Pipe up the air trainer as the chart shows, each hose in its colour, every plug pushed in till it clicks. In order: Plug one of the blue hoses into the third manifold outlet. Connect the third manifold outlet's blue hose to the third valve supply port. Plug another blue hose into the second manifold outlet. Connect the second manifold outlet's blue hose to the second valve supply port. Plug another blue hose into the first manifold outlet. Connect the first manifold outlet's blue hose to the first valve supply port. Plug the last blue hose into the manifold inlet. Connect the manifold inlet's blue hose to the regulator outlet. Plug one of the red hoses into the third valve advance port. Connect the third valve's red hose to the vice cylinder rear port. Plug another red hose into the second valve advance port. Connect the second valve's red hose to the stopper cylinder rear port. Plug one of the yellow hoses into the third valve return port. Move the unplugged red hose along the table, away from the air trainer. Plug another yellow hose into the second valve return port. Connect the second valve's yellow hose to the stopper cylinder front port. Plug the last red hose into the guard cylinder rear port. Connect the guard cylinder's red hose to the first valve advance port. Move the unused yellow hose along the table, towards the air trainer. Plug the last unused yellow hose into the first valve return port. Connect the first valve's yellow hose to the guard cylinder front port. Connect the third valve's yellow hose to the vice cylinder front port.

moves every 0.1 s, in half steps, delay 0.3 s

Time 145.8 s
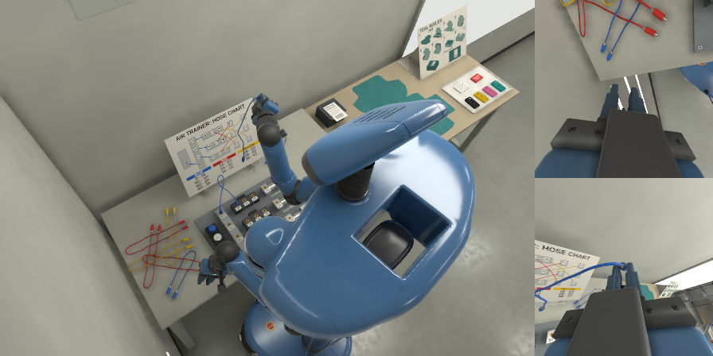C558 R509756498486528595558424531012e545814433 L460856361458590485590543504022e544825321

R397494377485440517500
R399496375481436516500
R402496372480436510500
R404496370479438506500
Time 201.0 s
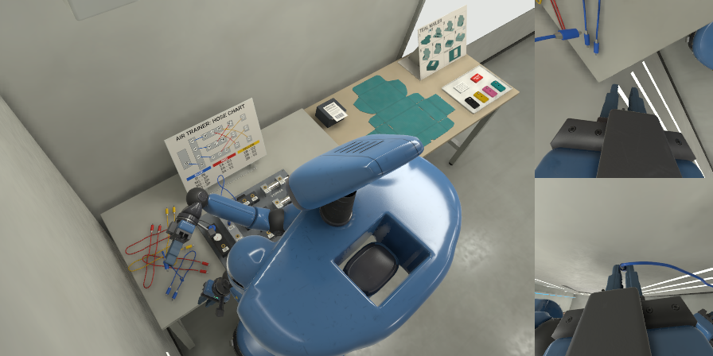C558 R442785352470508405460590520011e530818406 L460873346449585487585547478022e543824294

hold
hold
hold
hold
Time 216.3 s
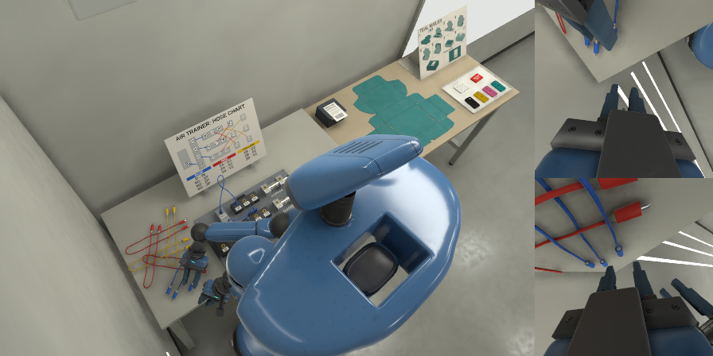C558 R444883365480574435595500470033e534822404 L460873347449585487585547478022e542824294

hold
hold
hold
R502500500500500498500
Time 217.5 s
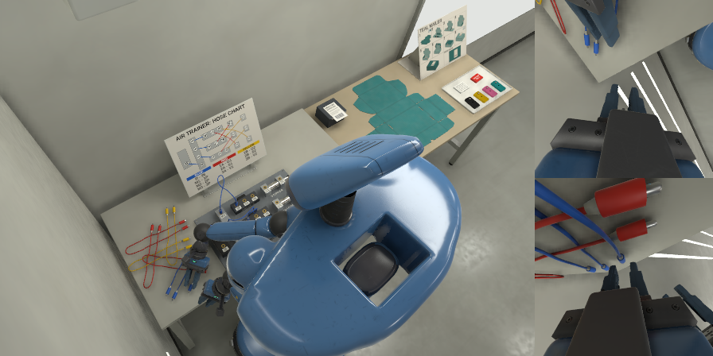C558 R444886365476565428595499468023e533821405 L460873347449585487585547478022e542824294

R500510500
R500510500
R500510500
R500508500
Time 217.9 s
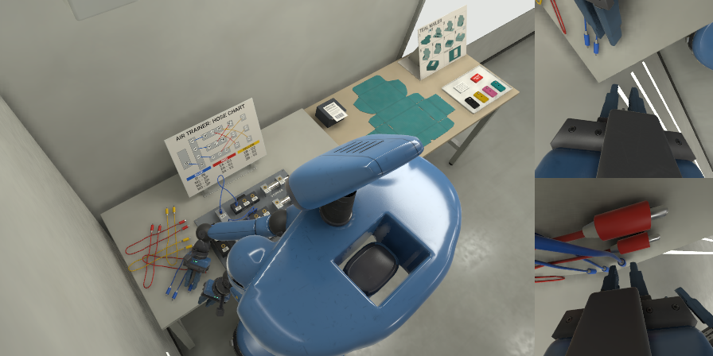C558 R444888365474562426594500467023e533821406 L460873347449585487585547478022e542824294

hold
hold
R500498500500500500477
hold
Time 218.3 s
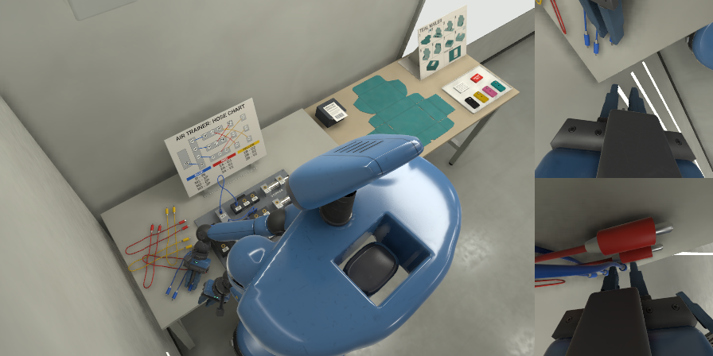C558 R444890365474562426594500467023e531819406 L460873347449585487585547478022e542824294

hold
hold
hold
hold
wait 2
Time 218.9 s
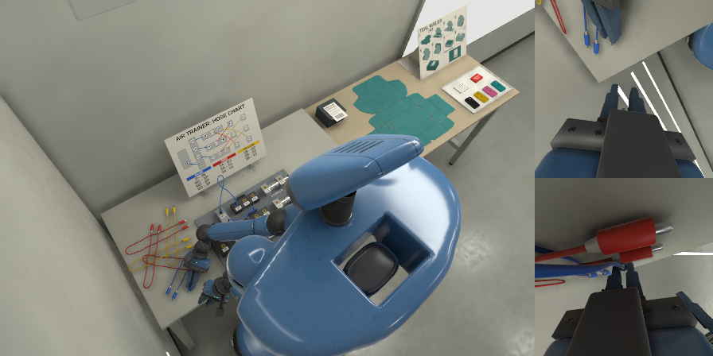C558 R444890365474562426594500467012e531819406 L460873347449585487585547478022e542824294

hold
hold
R500500498
hold
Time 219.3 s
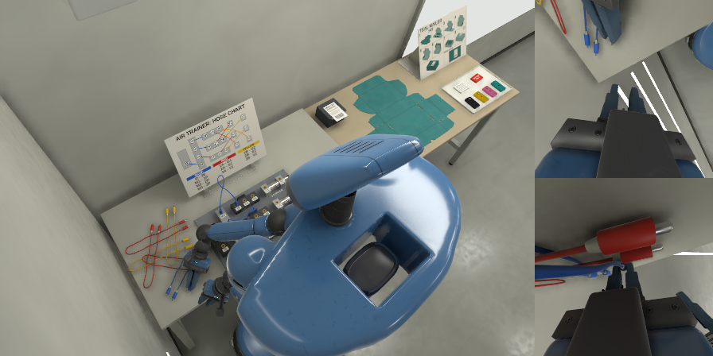C558 R444890365474562426594500467011e531819406 L460873347449585487585547478022e542824294

hold
hold
hold
hold
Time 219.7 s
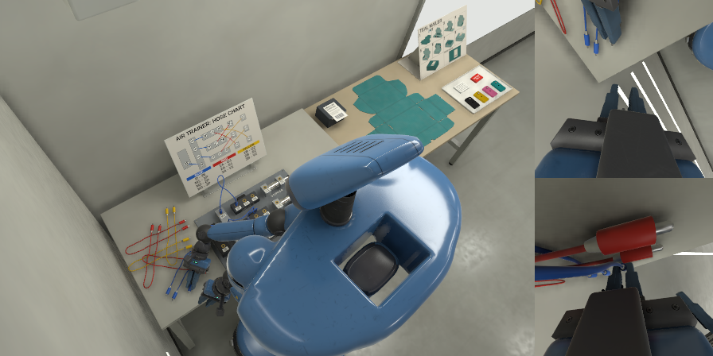C558 R444890365474562426594500467011e531819406 L460873347449585487585548478022e542824294

hold
hold
hold
hold
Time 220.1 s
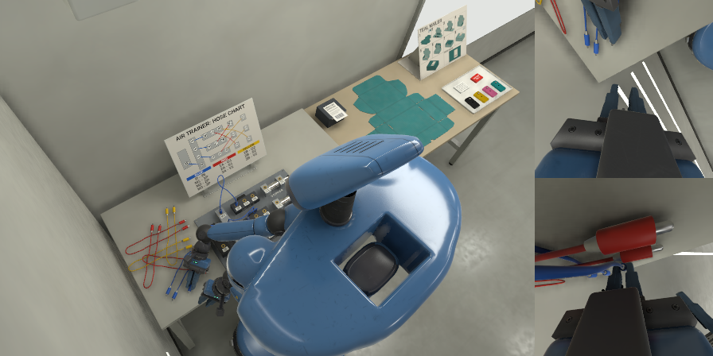C558 R443890365474562426594500467011e531819406 L460873347449585487585547478022e542824294

hold
R500492500
R500482500
R502464502498498502500
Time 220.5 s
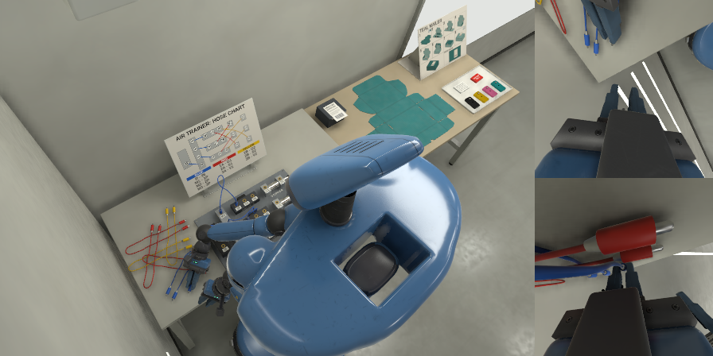C558 R443890365474562426594500467011e531819406 L460873347449585487585547478022e542824294

R505446503500494510500
R518434511499484529500
R534428520499474547500
R549436531502470555500
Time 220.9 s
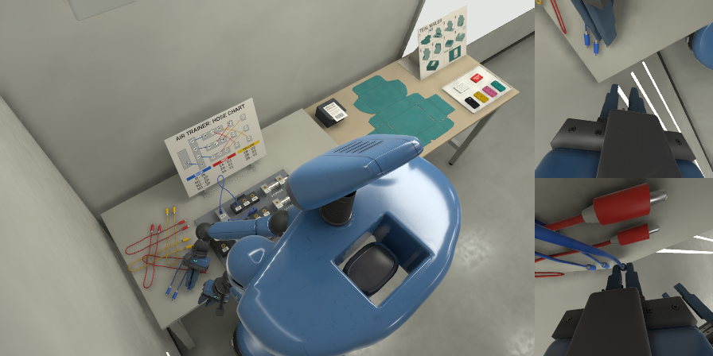C558 R444884365474561425595501468011e534822406 L460873347449585487585547478022e542824294

R559446540507474556500
R565458542511478557500
R570466546515480558500
R573470549519484557500
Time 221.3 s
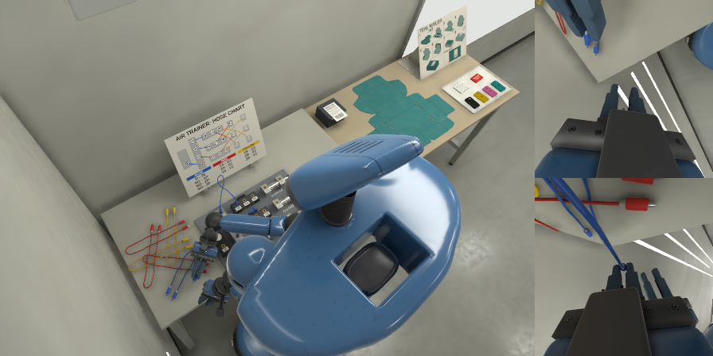C558 R452870371468553422593535485011e548831408 L460873347449585487585547478022e542824294

R571472552523488559500
R573472551529490556500
R575470553533492555500
R576470557535496552500
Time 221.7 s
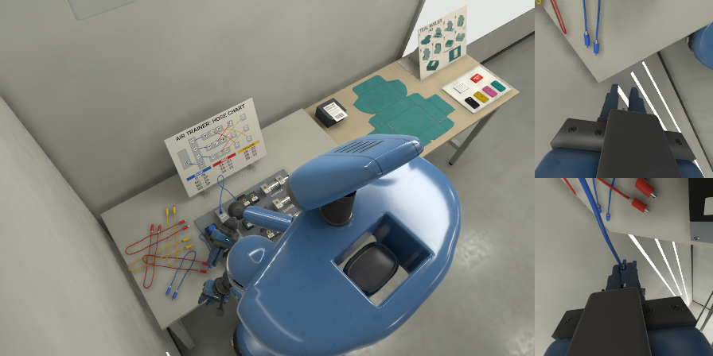C558 R467862381456547424570571504011e568838408 L460873347449585487585547478022e542824294

R576470559538498548500
R576470559545498542500
R578472558550498537500
R576480559552498529500
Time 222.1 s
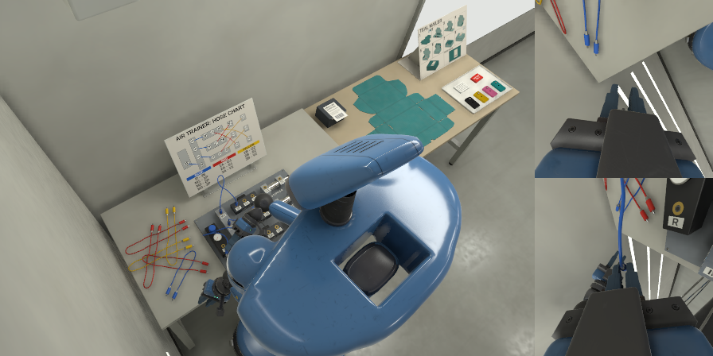C558 R484856394440545433536589527011e590841404 L460873347449585487585547478022e542824294

R572488555555496522500
R564506549558492513500
R555526544560490505500
R542542537562486496500
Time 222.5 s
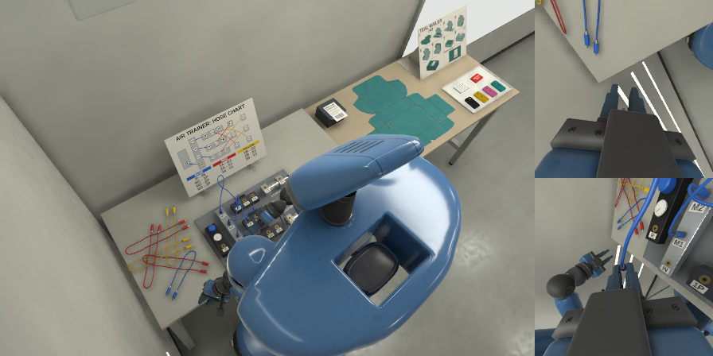C558 R501850406429550450514579560011e606839393 L460873347449585487585548478022e542824294

R530552527564484494500
R520556521564480492500
R513556516561480490500
R508552509549484493500
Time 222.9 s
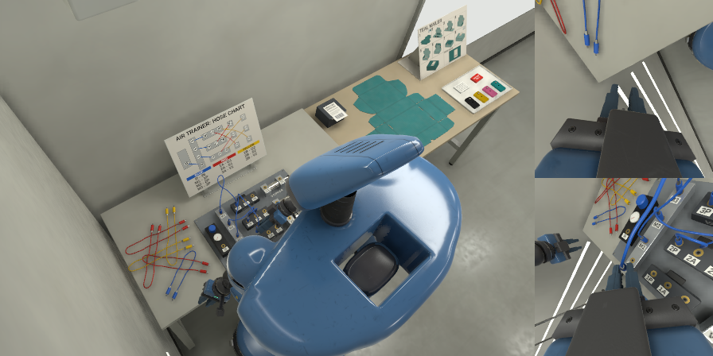C558 R512856415432567471505544590011e613836385 L460873347449585487585548478022e542824294

R503546506534488496500
R503540504516494499500
R500532500504498499500
R500522500
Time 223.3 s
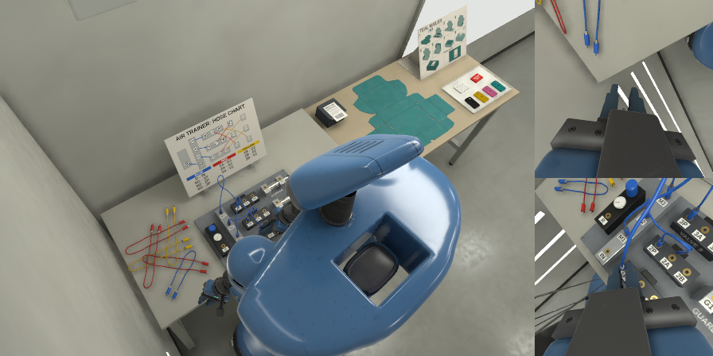C558 R515868418438578492493504600011e621834388 L460873347449585487585548478022e542824294

R500512500
hold
hold
hold
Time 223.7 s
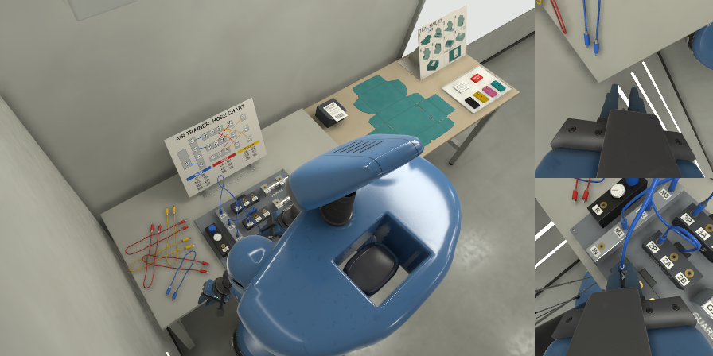C558 R515874418439579494491500600011e623833389 L460873347449585487585547478022e542824294

hold
hold
hold
R500504500
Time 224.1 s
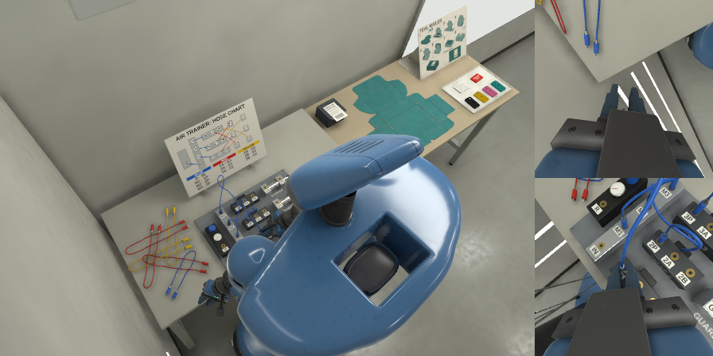C558 R515875418439579494491500600011e623833389 L460873347449585487585548478022e542824294

R500510502
R502512502
R502512500
R500514500
R500512500
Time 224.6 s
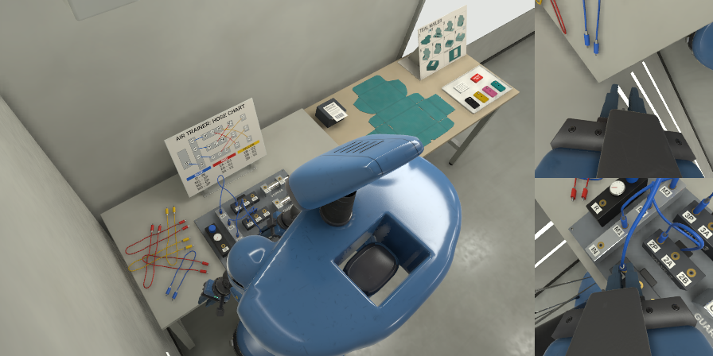C558 R515876418439579494491500600011e623833388 L460873347449585487585548478022e542824294

R502508500
hold
hold
R502514500
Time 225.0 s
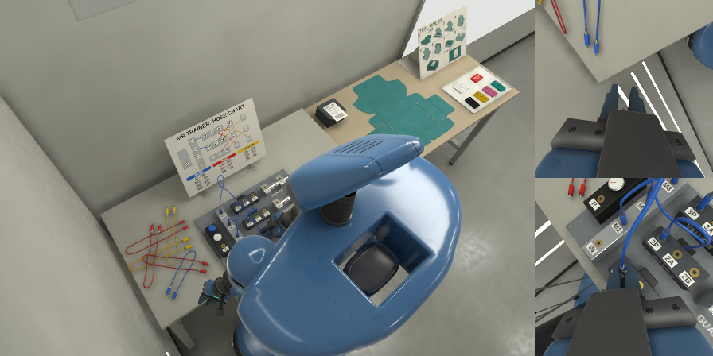C558 R515878418439579494491500600011e624833388 L460873347449585487585548478022e542824294

R502522500
R504524499
R504526499
R502514500
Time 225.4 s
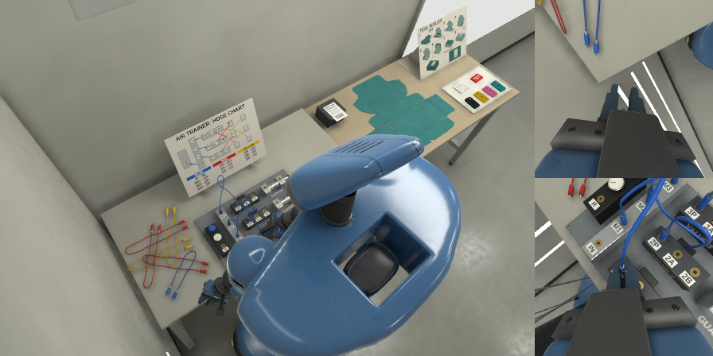C558 R515879418438578494491500600011e624833388 L460873347449585487585548478022e542824294

R502500500
R502498500
hold
hold
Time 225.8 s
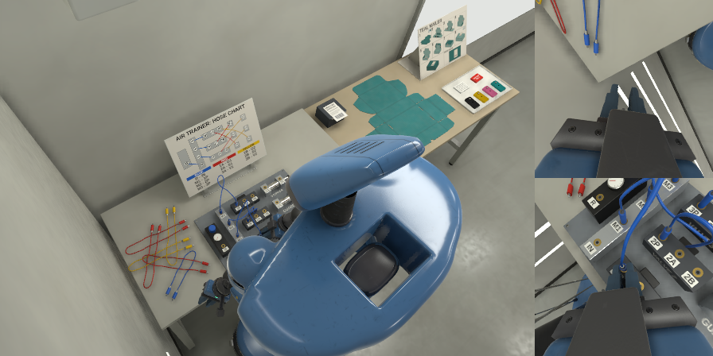C558 R515880418438578494491500600011e624833388 L460873346449585487585548478022e542824294

R502498500500500500511
hold
hold
hold
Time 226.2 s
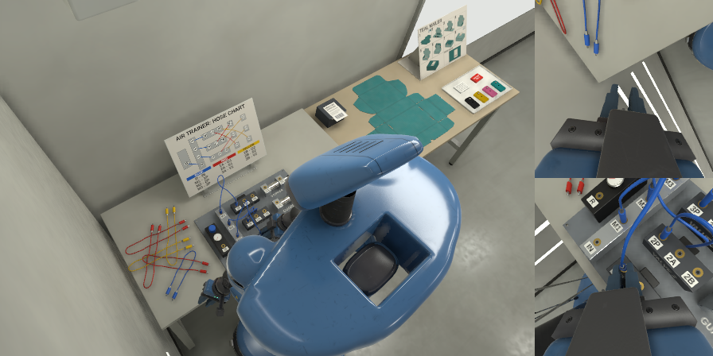C558 R515880418439579494491500600011e624833388 L460873347449585487585547478022e542824294

hold
hold
hold
hold
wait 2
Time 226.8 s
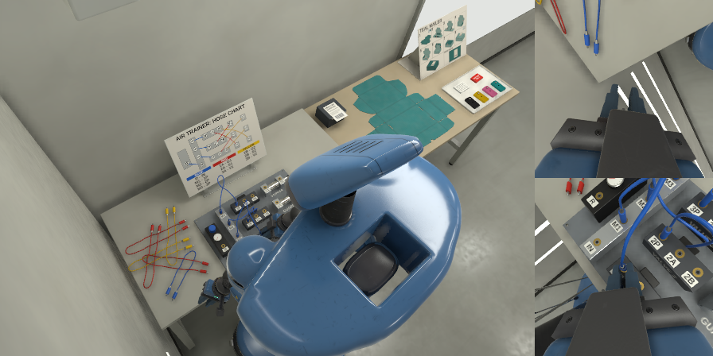C558 R515880418439579494491500600015e624833388 L460873347449585487585547478022e542824294

R500498500
R504494499
R508488500
R517478503
R525466503
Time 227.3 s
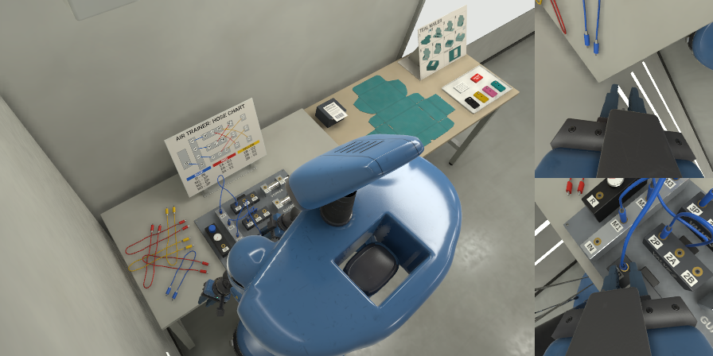C558 R515880418439579494491500600022e624833388 L460873347449585487585548478022e542824294

R529456501496502499500
R524446499490502502500
R518438497475502507500
R509428494460502512500
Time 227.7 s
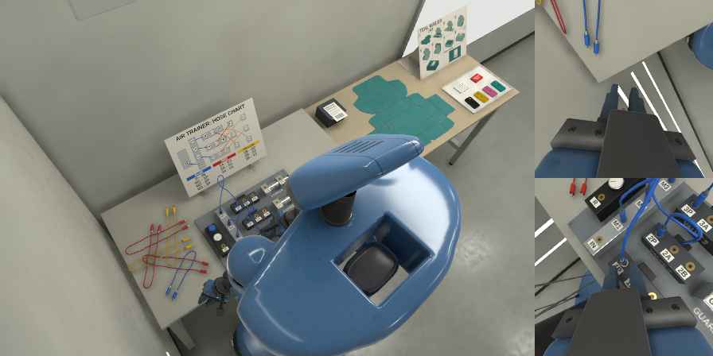C558 R519875419439579494491500600022e626832385 L460873347449585487585547478022e542824294

R498412492453498521500
R493398493455494531500
R491388498467492539500
R491384506481492540500
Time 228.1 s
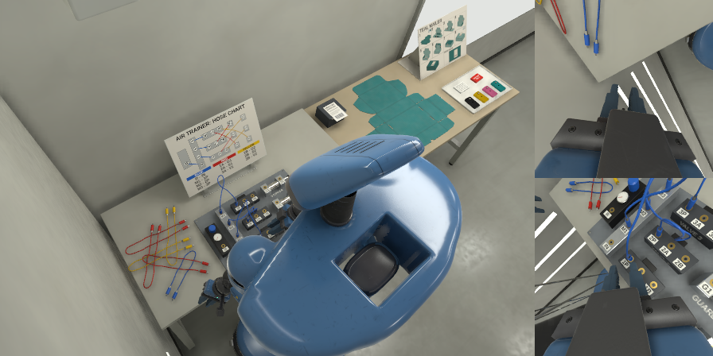C558 R523861418435574481492518598022e620831377 L460873347449585487585548478022e542824294

R486396525497494535500
R481416548509496525500
R472452577519500513500
R466486600527504503500
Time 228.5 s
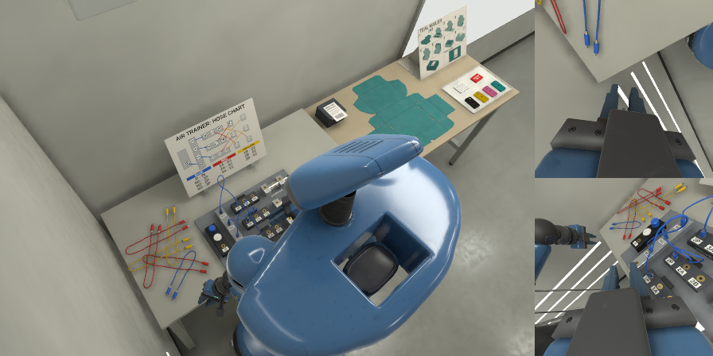C558 R522837417420548462480538590022e607834374 L460873347449585487585548478022e542824294

R465512613533508492500
R465530617535512483500
R469552612534514475500
R474572599529514472500
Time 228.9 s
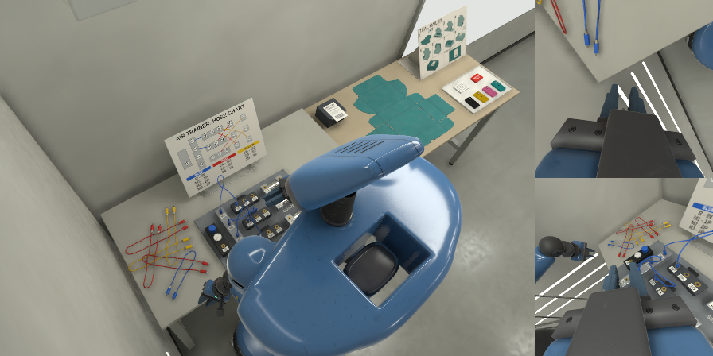C558 R516826433416543468476523594022e597840390 L460873347449585487585548478022e542824294

R484594574525516473500
R491612551523516473500
R499618527522514475500
R504614509519512480500
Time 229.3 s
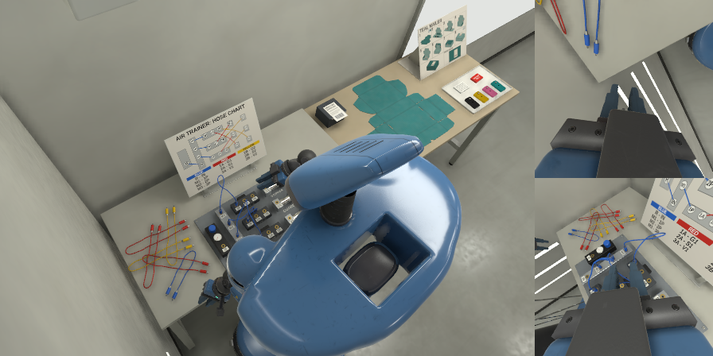C558 R510837457423562488486502599022e589841405 L460873347449585487585548478022e542824294

R506596501512508488500
R504578499
R502558500
R502540500
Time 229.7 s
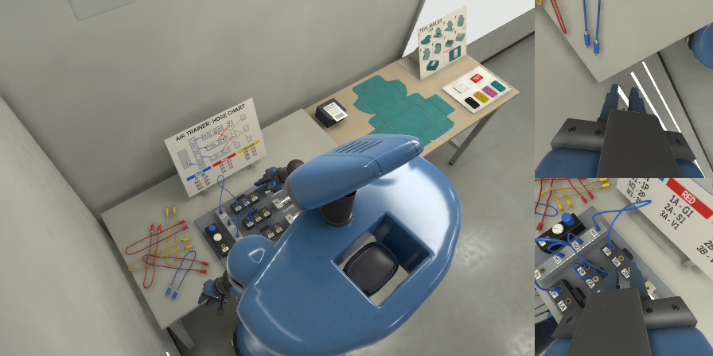C558 R509861465435575505495489599022e592841400 L460873347449585487585547478022e542824294

R502524500
R502512500
R509494502504500499500
R520476508506498499500
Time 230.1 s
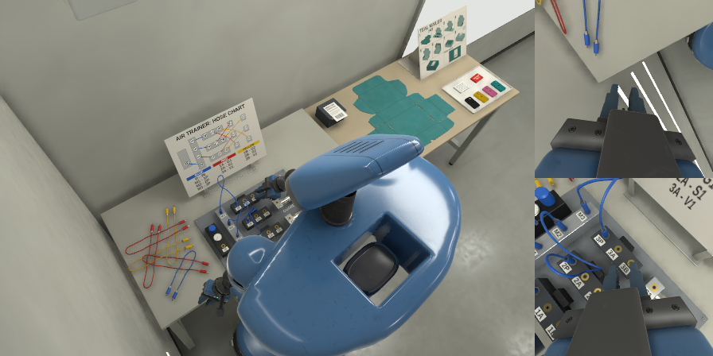C558 R509874465436577508496487599022e595841397 L460873347449585487585547478022e542824294

R536450519512494498500
R552426529518490497500
R564410535522490496500
R568404538524488495500
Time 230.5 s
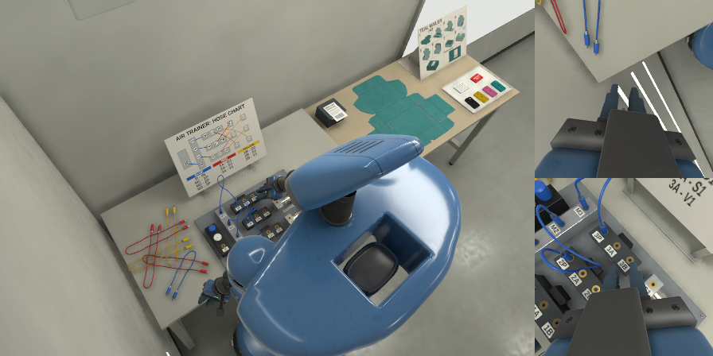C558 R511873466436577509496484599022e595841396 L460873347449585487585547478022e542824294

R570400537526488495500
R570400537526488495500
R566408536524488495500
R559418531520490496500
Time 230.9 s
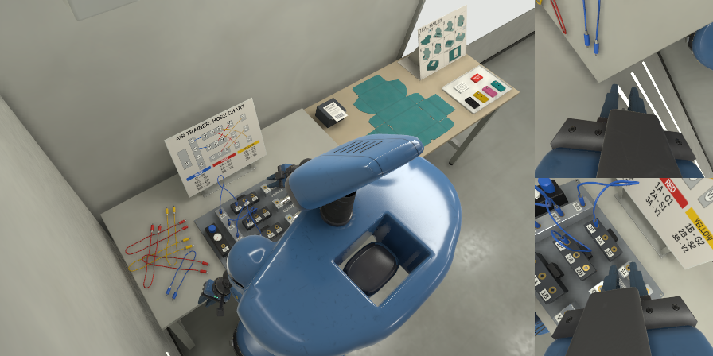C558 R525855473437576516487469594022e593841397 L460873347449585487585548478022e542824294

R541440523514494497500
R525464514510496498500
R511482506
hold
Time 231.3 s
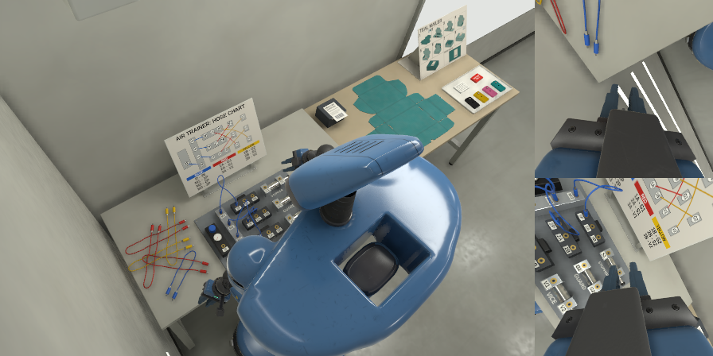C558 R539835480438575525479454586022e589841405 L460873347449585487585548478022e542824294

hold
hold
hold
R500496500 L500496500
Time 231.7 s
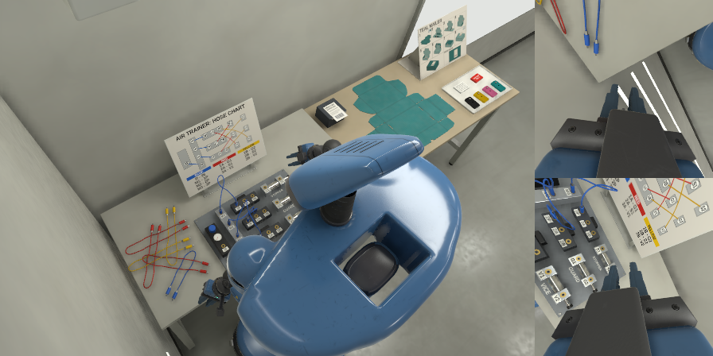C558 R543830482438574527477450584022e589841409 L460873347449585487585548478022e542824294

R500484500e499484504 L500484500e500484498
R500468500e500468502 L500468500e500466498
R500454500e499458504 L500454500e500458498
R500450500e498458509 L500450500e500458498
R500454500e499458506 L500454500e500458498
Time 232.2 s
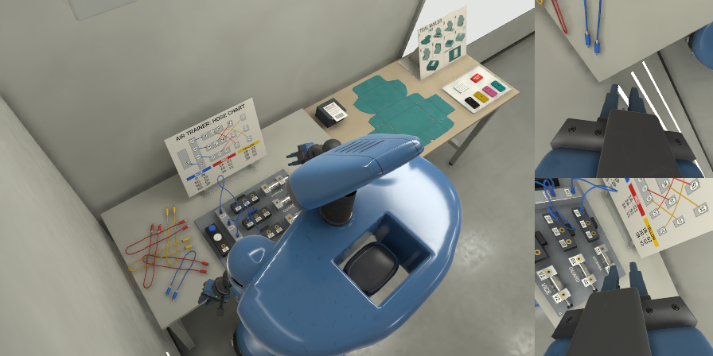C558 R543828482438574527477450584022e589840409 L460871347449585487585548478022e542823294

R500458500e500460502 L500458500e500458498
R500462500e500460500 L500462500e500460498
R500464500e500460498 L500464500e500460498
R500474500e502460489 L500472500e502460498
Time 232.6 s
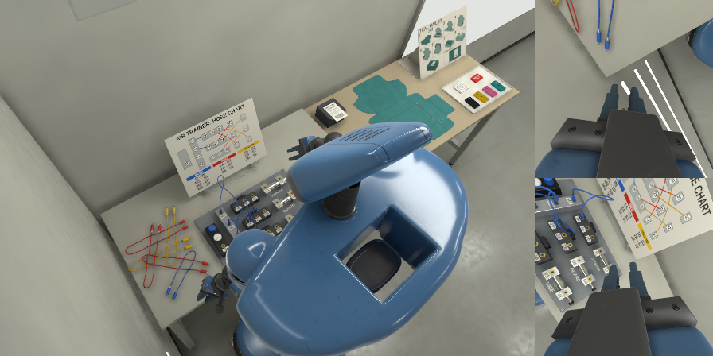C558 R543818482438574527477450584022e589830411 L460861347449585487585548478022e542814294

R500488500e502476491 Le502476500
hold
hold
hold
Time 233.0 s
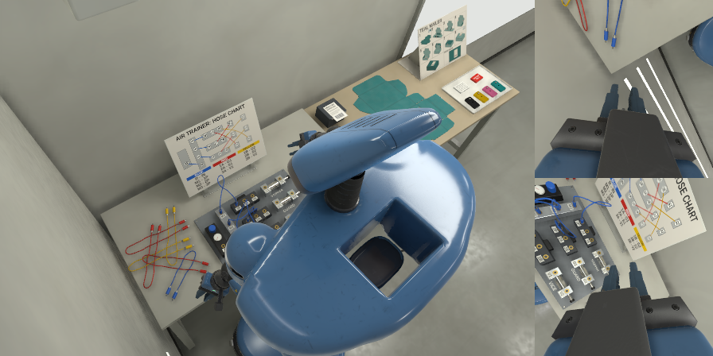C558 R542810482438574527477450584022e589822410 L460853347449585487585548478022e542805294

R500498500
L498500500498500500511
L490504502496500499500
L479512506489498496500
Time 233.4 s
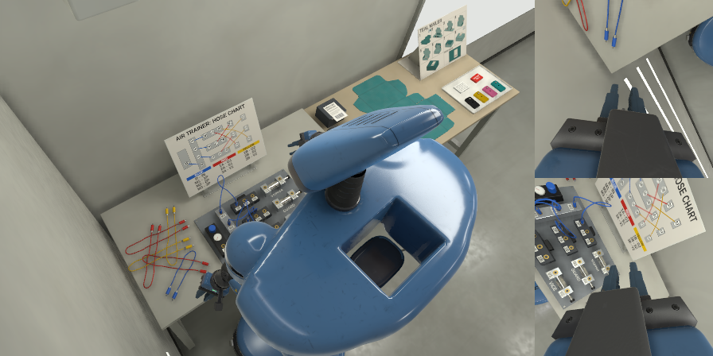C558 R542810482438574527477451584022e589821409 L460853347449585487585548478022e542804294

L458524516478496490500
L437534524469496486500
L424542531462496483500
L419546532460494481500
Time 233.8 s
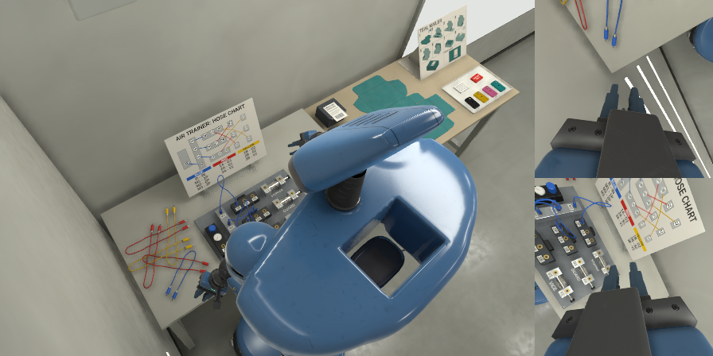C558 R543810482438574527477450584022e589821409 L458855347450585483586545477022e540807297

L417544532458494482500
L419540532458494482500
L426540530462494483500
L434540527466496484500
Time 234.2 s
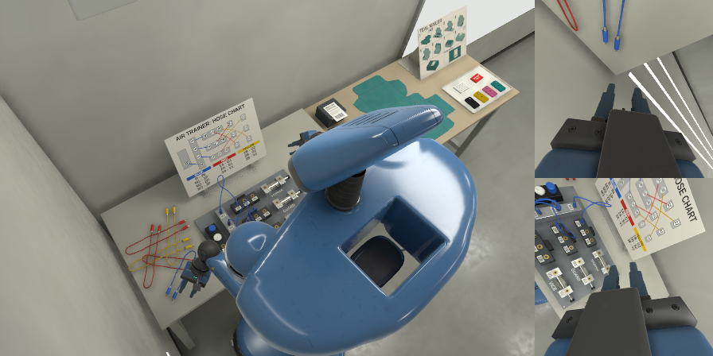C558 R542810482438574527477450584022e589821409 L442864353462582458591527470033e520819321

L451542520475498488500
L470544512484498493500
L487544507493500497500
L496538503
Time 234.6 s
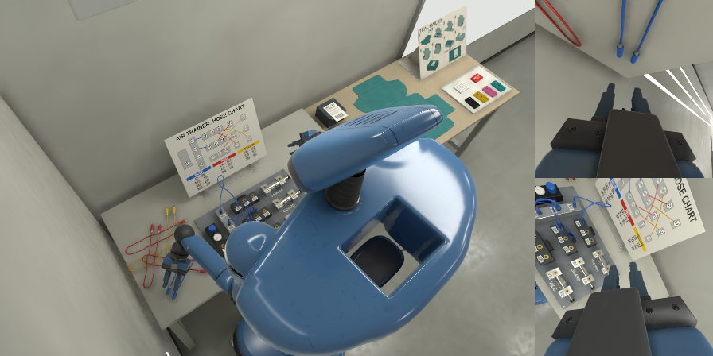C558 R542810482438574527477450584022e589821409 L425873360475570433595505469033e497820344

L502528500
L502516498500500500500
L500506500
hold
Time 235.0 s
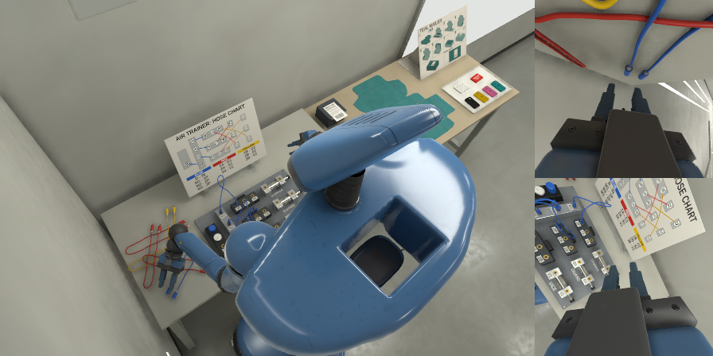C558 R542810482438574527477450584022e589821409 L421882362477565428595499470033e489817352

hold
hold
hold
hold
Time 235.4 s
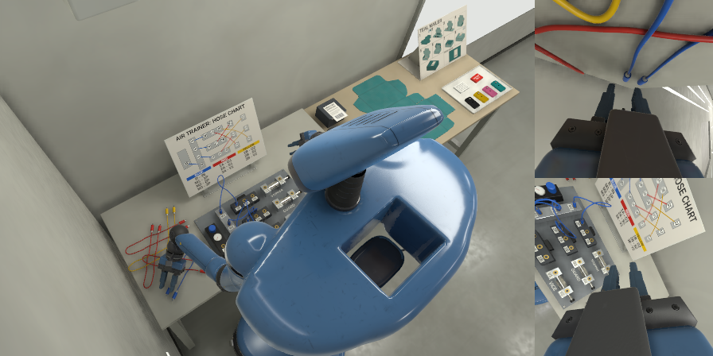C558 R542810482438574527477450584022e589821409 L421884362477565428595499470033e488817353

hold
L500500498
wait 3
L500500500498500500491
L502504500493500503500
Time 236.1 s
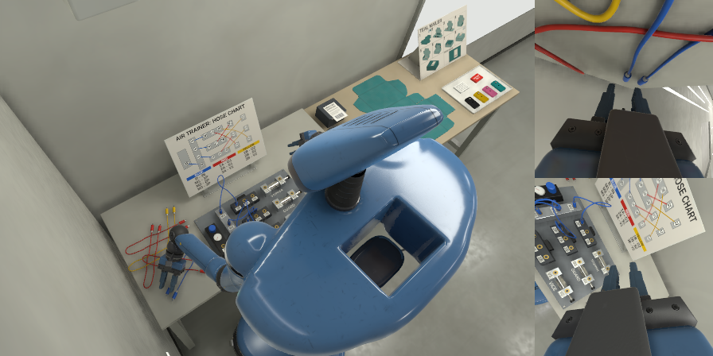C558 R542810482438574527477450584022e589821409 L421885362477565428595499470033e488817353

L502506500487498505500
L502508500485498505500
L502508500485500505500
L500508500
L500508500
